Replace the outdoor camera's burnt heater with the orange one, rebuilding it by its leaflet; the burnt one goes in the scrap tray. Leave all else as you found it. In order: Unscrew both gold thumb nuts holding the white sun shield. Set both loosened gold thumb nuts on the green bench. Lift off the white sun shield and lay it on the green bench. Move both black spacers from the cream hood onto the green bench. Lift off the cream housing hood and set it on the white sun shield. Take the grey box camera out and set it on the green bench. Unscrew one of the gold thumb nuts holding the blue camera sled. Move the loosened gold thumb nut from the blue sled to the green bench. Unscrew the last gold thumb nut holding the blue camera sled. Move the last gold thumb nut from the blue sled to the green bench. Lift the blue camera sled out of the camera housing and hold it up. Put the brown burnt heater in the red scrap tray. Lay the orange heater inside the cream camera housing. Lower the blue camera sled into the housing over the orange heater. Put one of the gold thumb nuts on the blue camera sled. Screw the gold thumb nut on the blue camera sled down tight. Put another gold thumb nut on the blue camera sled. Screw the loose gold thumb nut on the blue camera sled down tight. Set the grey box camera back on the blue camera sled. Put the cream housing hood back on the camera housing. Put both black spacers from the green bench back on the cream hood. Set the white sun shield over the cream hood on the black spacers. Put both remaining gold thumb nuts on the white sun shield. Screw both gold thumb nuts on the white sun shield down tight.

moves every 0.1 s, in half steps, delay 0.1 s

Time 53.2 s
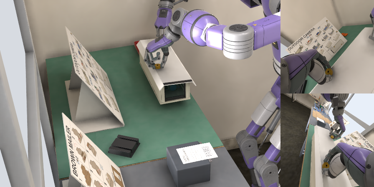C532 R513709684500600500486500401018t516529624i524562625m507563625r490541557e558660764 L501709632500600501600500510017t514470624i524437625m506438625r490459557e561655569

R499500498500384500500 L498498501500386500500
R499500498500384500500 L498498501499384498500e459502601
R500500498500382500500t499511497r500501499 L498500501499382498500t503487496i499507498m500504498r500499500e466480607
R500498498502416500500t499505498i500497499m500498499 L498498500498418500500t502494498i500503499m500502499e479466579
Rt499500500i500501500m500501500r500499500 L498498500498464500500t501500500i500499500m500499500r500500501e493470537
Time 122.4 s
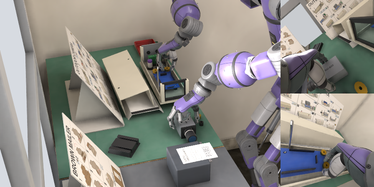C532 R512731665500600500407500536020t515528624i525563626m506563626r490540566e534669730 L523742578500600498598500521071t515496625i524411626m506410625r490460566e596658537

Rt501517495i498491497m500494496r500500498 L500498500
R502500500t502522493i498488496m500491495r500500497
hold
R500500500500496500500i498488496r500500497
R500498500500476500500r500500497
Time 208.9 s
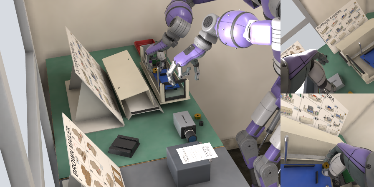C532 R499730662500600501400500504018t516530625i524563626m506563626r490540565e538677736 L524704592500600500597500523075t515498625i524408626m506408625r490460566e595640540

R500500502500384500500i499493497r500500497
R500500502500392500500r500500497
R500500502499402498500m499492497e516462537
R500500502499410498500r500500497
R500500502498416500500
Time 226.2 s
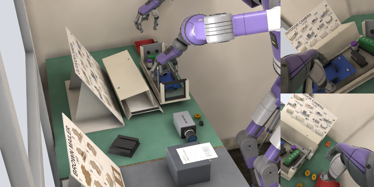C532 R495704716499600500403499478049t515515625i524579626m507579625r490540566e574657773 L509732649500600500597500523067t515495625i524412626m506414625r490460566e553654588

R511498455 Lt500497500i500504500m500505500
Lt500497500i500504500m500499500
Lt500497500i500504500m500499500
Lt500496500i500499500
L500496500t500498500i500501500m500503500
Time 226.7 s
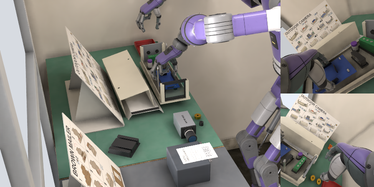C532 R496704710499600500403499478049t515515625i524579626m507579625r490540566e571658772 L509732649500600500597500523062t515492625i524415626m507414626r490460566e553654588

L500490500t500494500i500504500m500505499r500500498
R500500500 L500482500t501490500i499507500m500507499r500500497e500482500
Re500492502 L502478500
L502478500t500494500i500505500m500505500r500500497
L500478500t500494499i500505499m500506500r500500497
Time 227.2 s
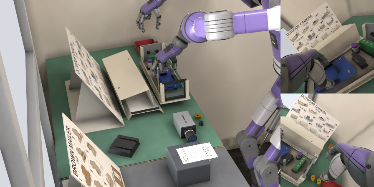C532 R496703710499600500402499478049t515515625i524579626m507579625r490540566e571657772 L509728649500600500597500523046t516483625i523421626m506421625r490460562e553651587

L498486500t500494498i500506499m500507499
Lt500497500i500504500m500503501r500500505
L500500500t499498501i501504501m500504501
Lt499499501i501503501m500504501
L500500500t500496500i500505500m500505500
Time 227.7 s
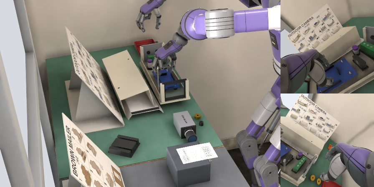C532 R496704710499600500403499478049t515515625i524579626m507579625r490540566e571657772 L509726649500600500597500523034t515478625i524428626m506429626r490460566e553650587

Lt500495500i500507500m500506500
Lt500495500i500506500m500505500
Lt500496500i500506500m500506500
Lt500495500i500506500m500506500
Lt500495500i500506500m500506500
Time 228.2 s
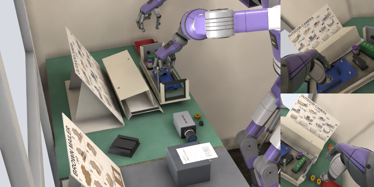C532 R496704710499600500403499478049t515515625i524579626m507579625r490540566e571657772 L509726649500600500597500523021t515472625i524436626m506437626r490460566e553650587

Lt500495500i500506500m500506500
Lt500495500i500507500m500506500
Lt500495500i500507500m500506500
Lt500495500i500507500m500506500
Lt500501499i500495499m500495499
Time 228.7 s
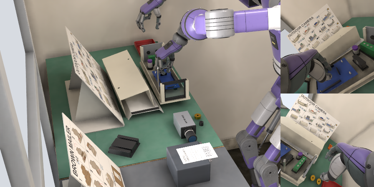C532 R496704710499600500403499478049t515515625i524579626m507579625r490540566e571657772 L509726649500600500597500523003t515464625i524446626m506446626r490460566e553650587

Lt500509499i500487499m500487499
Lt500515500i500479501m500482500
Lt500518500i500481500m500482500
Lt500518500i499482499m500482500
Lt500518500i500483499m500482500
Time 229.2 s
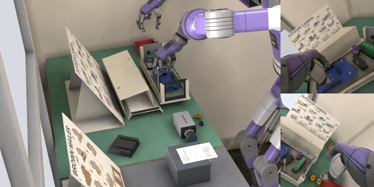C532 R496704710499600500403499478049t515515625i524579626m507579625r490540566e571657772 L509726649500600500597500523043t515482624i524424625m507424625r490460566e553650587

Lt500516500i500484500m500484500
hold
hold
hold
hold
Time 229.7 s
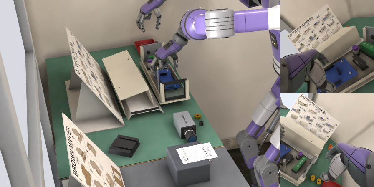C532 R496704710499600500403499478049t515515625i524579626m507579625r490540566e571657772 L509726649500600500597500523075t515498624i524408626m507408625r490460566e553650587

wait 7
L500516500
L500532500
L500532500
L500522500
hold
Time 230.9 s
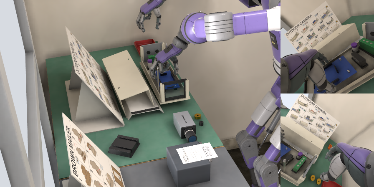C532 R496704710499600500403500478049t515515625i524579626m507579625r490540566e571657772 L509731649500600500597500523075t515498624i524408626m507408625r490460566e553654587

L500504498
hold
Lt500493500i500504500m500505500
hold
Lt500494500i500504500m500505500
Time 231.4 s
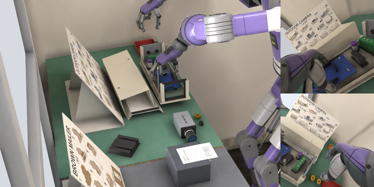C532 R496704710499600500403499478049t515515625i524579626m507579625r490540566e571657772 L509732649500600500597500523067t515493624i524411626m507412625r490460566e553654587

Lt500495500i500505500m500505500
Lt500495500m500505500
Lt499500500i500505500m499500500
Lt500497500i500501500m500501500
Lt500492500i500502500m500503500r500500498
Lt501487500i499504500m500506500r500500497
Lt501487499i499505500m500506499
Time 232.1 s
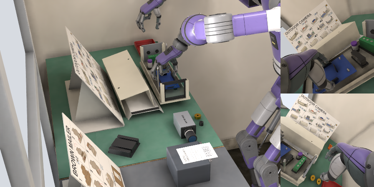C532 R496704710499600500403499478049t515515625i524579626m507579625r490540566e571657772 L509732649500600500597500523060t515490624i524415625m506415625r490460565e553654587

Li499506500m500507499r500500497
Lr500500497
Lt500488499
Lr500500497
hold
Lr500499497
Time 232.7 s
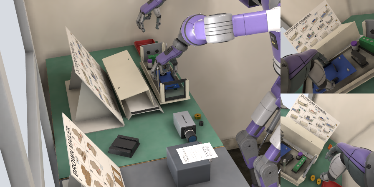C532 R496704710499600500403499478049t515515625i524579626m507579625r490540566e571657772 L509732649500600500597500523060t515490624i523415626m506415625r490460559e553654587

L500498502
L500492502
L500484500i500506500r500499498
L500480498
L500478500
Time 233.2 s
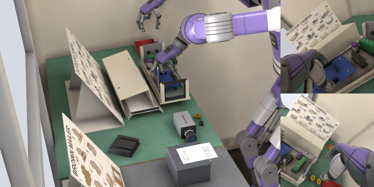C532 R496704710499600500403499478049t515515625i524579626m507579625r490540566e571657772 L509729649500600500597500523060t515490624i524415626m506415625r490458556e553653587

L500476500e502478500
L500480500e502482500
hold
hold
hold
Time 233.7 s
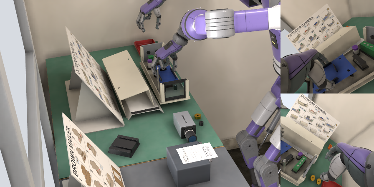C532 R496704710499600500403500478049t515515625i524579626m507579625r490540566e571656772 L509726649500600500597500523060t515490624i524415626m506415625r490458556e554650587

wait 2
L510478502
L518454504
L516430504
L510420500e510450492
L505408495e515440487
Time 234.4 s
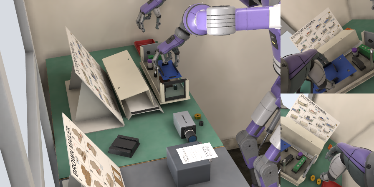C532 R496704710499600500403499478049t515515625i524579626m507579625r490540566e571656772 L512713650499600500597500523060t515490624i524415626m506415625r490458556e555642585

R501500496 L505412481e520448476
R506498475 L512436441e532464444
R511500443 L524474401e546484410
R518498408 L527492377e561496391
R523500386 L527498377e571500391
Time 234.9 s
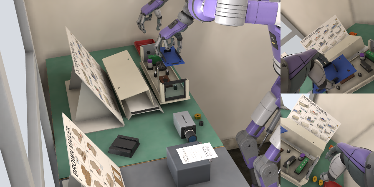C532 R498704700499600500403499478049t515515625i524579626m507579625r490540566e565657769 L516701632500600500597500523060t515490624i524415626m507415625r490458556e565635568

R525500376 L529496379e579504402
R527502371 L529498377e589510402
R527498369 L529496377e597512410
R526502373 L528500381e600518423
R526510373 L525496393e597516437
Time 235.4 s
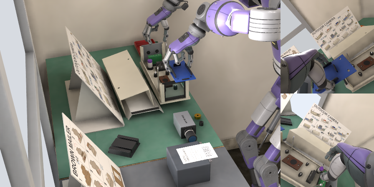C532 R504704670499600500402499478049t515515625i524579626m507579625r490540566e542658748 L523700604500600500597500522060t515490624i524415626m507415625r490458556e589637543

R525530385 L520498416
R517568418 L512498451
R509600455e485552457
R504604484e499550479
R501584496e504540493
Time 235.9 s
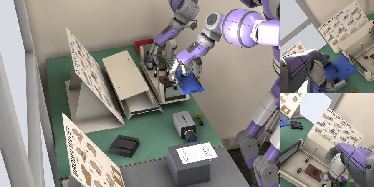C532 R509719649500600501402500478049t515515625i524579626m507579625r490540566e534668730 L526700589500600500597500522060t515490624i524415626m507415625r490458556e600640537

R500546500498500500500 L500498500
R502518500
hold
hold
hold
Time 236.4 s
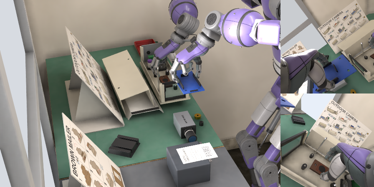C532 R509728649500600500402500478049t515515625i524579626m507579625r490540566e534671730 L526700589500600500597500523060t515490624i524415626m507415625r490458556e600640537

hold
R500516500 L500500500
R500532500
R500540500
R500534500
R500524500
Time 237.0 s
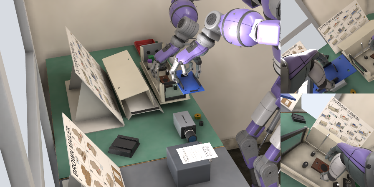C532 R509734649500600500403500478049t515515625i524579626m507579625r490540566e535675730 L526700589500600500597500523060t515490624i524415626m507415625r490458556e599640537

R500514500
hold
hold
hold
Rt500508500i500495500m500495500 Lt502488499r499499500
hold
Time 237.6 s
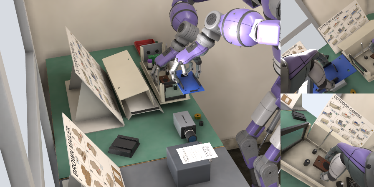C532 R509736649500600500403500478049t515515625i524579626m507579625r490540566e535676730 L526700589500600500597500523060t515490624i524415626m507415625r490458556e599640537

Ri500494500m500495500
Rt500506500i500494500m500495500
Rt500501500i500494500m500495500
Rt500501499i499498499m500499499
Rt500507498i499497499m500498499 Lt499488499
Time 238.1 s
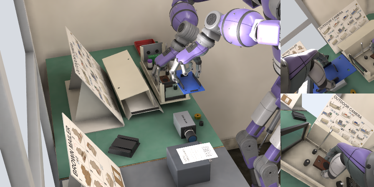C532 R509736649500600500402500478036t515521625i524571626m507572626r490540566e535676730 L526700589500600500597500523060t516490624i524415626m507415625r489457556e599640537

Rt501513497i499496499m500497499r500500497
Rt501514497i499494499m499495499
R500500500r500500497
Rt501512498r500500497
Ri500493499
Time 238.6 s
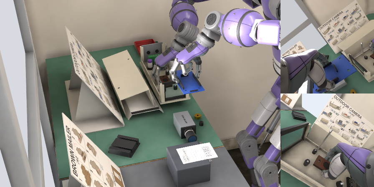C532 R509736649500600500402500478034t515524624i523572626m506572625r490540562e535676730 L526700589500600500597500523060t515490624i524415626m507415625r489457556e599640537

Rr500500497
hold
Rr500501497
hold
R500496500
R500492500r500501498
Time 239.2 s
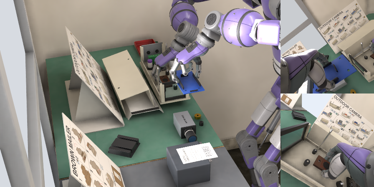C532 R509736649500600500402500478034t515524625i524572626m506572625r490541558e535676730 L526700589500600500597500523060t515490624i524415626m507415625r489457556e599640537

R500484500
R500478500
R500468500e494476499
R500456500
R500458500
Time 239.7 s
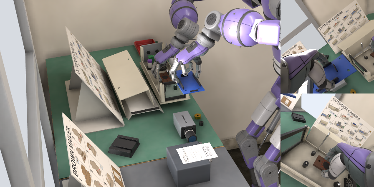C532 R509729649500600500402500478034t515524625i524572626m506572625r490542556e534671730 L526700589500600500597500523060t515490624i524415626m507415625r489457556e599640537

R500476500
hold
hold
hold
hold
R500474500
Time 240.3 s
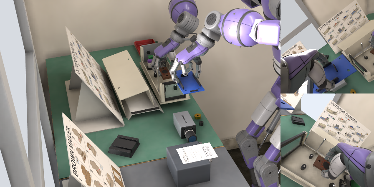C532 R509726649500600500402500478034t515524625i524572626m506572625r490542556e534670730 L526700589500600500597500523060t515490624i524415626m507415625r489457556e599640537

R500444502
R498412510
R496400526e504444526
R490416561
R484448595
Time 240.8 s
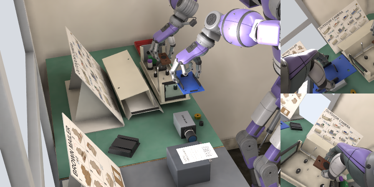C532 R507705657500600500402500478034t515524625i524572626m506572625r490542556e536660737 L526700589500600500597500523060t515490624i524415626m507415625r489457556e599640537

R479478614
R477492622
R478500620e581492591
R477500622e587488584
R477500622
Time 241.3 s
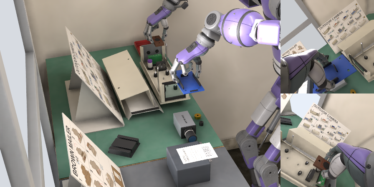C532 R502703685500600499403500478034t515524625i524572626m506572625r490542556e555658761 L526700589500600500597500523060t515490624i524415626m507415625r489457556e600640537

R477502624502500499500
R477498624
R477500622
R477500624
R477500624
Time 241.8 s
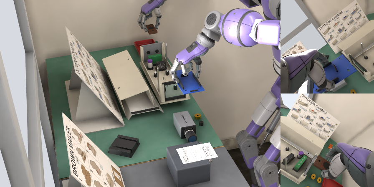C532 R495704721501600500403501478034t515524625i524572626m506572625r490542556e575656774 L526700589500600500597500523060t515490624i524415626m507415625r489457556e600640537

R477500622
R476506618
R479534606t500511497m500495498r500501500
R484564587
R492596552
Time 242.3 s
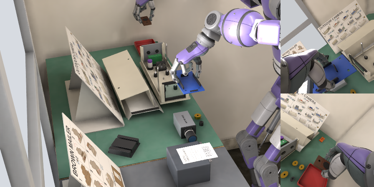C532 R490713747501600500403501478034t515523624i524572626m506572625r490543556e583656777 L526700589500600500597500523060t515490624i524415626m507415625r489457556e599640537

R497608520
R500600502
R500578498500498502500
R500542500
R500518498
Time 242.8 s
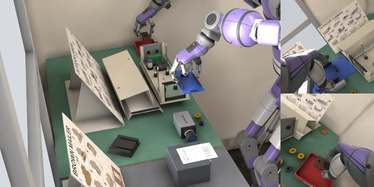C532 R490732748500600500403500477034t514523624i524572626m506572625r490543556e580659776 L526700589500600500597500523060t515490624i524415626m507415625r489457556e599640537

hold
hold
hold
R502516500
R504534501500502500500
R502544500
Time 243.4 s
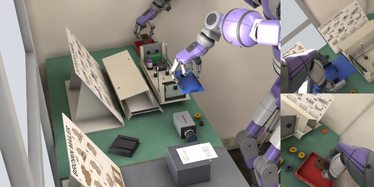C532 R490735748500600500403500477034t514523624i524572626m506572625r490543556e579660776 L526700589500600500597500523060t515490624i524415626m507415625r489457556e599640537

R502540500t502512498i499493498m500495499
R500536498
R500532500
R500522500
R502514500t501509498i499495499m500497499
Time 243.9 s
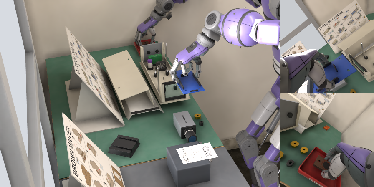C532 R490744748500600500403500478034t515523624i524571625m506572625r490543556e577662774 L526700589500600500597500523060t515490624i524415626m507415625r489457556e599640537

Rt500503500i500498500m500499500
R500500500t500499500i500501500m500501500
Rt500499500i500501500m500501500
Rt500498500i500502500m500502500
Rt500498500i500502500m500503500
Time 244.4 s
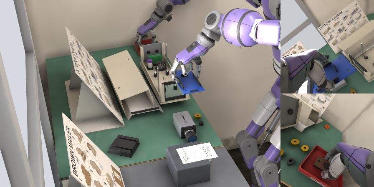C532 R490745748500600500403500478037t515521625i524573625m506573625r490543556e577662774 L526700589500600500597500523060t515490624i524415626m507415625r489457556e599640537

Rt500497500i500504500m500505500
Ri500502500
Rm500504500
hold
Rm500501500
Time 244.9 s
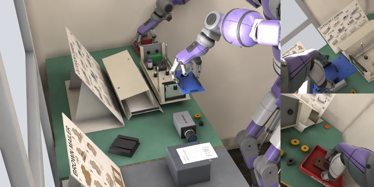C532 R490745748500600500403500478044t515518625i524576625m506578625r490543556e577662774 L526700589500600500597500523060t515490624i524415626m507415625r489457556e599640537

Rm500499500
R500498500
Rt500499500m500498500r500499502
R500498500i500501500r500499505
Rr500499505
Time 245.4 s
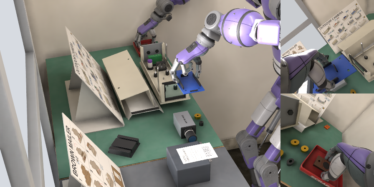C532 R490745748500600500403500478044t515517625i524576625m506577625r490542559e577662774 L526700589500600500597500523060t515490624i524415626m507415625r489457556e599640537

Rr500499505
Rr500499505
Rr500499504
R500496500r500499503
R500476500
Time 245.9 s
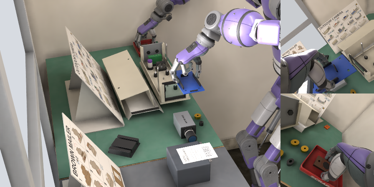C532 R490744748500600500403500478045t515517625i524577625m506577625r490540565e577662774 L526700589500600500597500523060t515490624i524415626m507415625r489457556e599640537

R500452500t500497500i500502500m500502500
R500436500t500491500i500508500m500508500
R497434497t501486500i500513500m500513500
R472444479500502498500t501483500i500516500m500517500
R446456460t500483500i500517500m500517500
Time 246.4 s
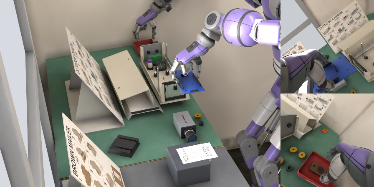C532 R489730747500600500402500478071t515504625i524590626m506590625r490540566e579659775 L527700589500600500597500523060t515490624i524415626m507415625r489457556e599640537

R418476439501502496500t500488500m500512500
R404492430e403524448
R396500420500504498500e391524431
R395500422e397520422
R397502422500504500500e404518411
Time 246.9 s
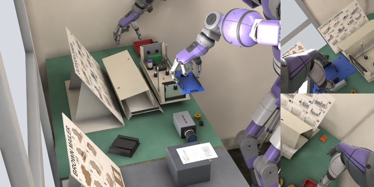C532 R465727729503600500402503481094t515492624i524601626m506601625r490540566e555665761 L526700589500600500597500523060t515490624i524415626m507415625r489457556e599640537

R399502425502502499500
R413500434502502499500
R434500449
R463500473
hold
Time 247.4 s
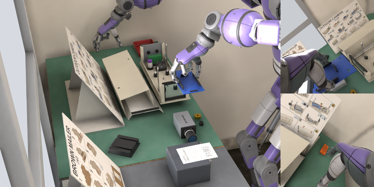C532 R445727714504600501402505482094t515492624i524601626m506601625r490540566e538668739 L526700589500600500597500523060t515490624i524415626m507415625r489457556e599640537

R498502501500502502500
hold
hold
R500500500 B501500500
B509501500
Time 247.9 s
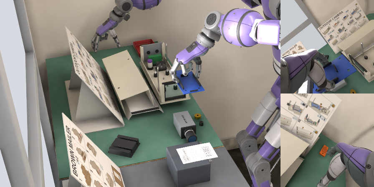C532 R445727714504600501402504483094t515492624i524601626m506601625r490540566e538668739 L526700589500600500597500523060t515490624i524415626m507415625r489457556e599640537

B524503499
B540505499
B551506499
B556507499
B552507498
